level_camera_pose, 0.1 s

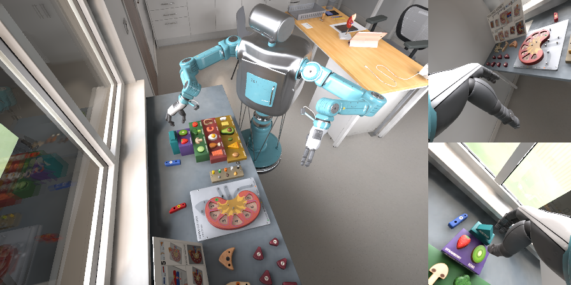R -228 819 777, 0 100 -1, -97 -1 -22, 39, tips 15 20 124, 24 74 125, 7 74 125. L 383 789 536, 0 100 0, 37 0 93, 96, tips 15 12 123, 21 -106 124, 4 -106 125. Base. Camera 1032, -3 79 61, 100 4 0
R443705444500600499403499478039t500500500i500500500m500500500 L596697384500600500537500593096t500500500i500500500m500500500 B500500500

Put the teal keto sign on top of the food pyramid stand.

R455703450500600500402500478039
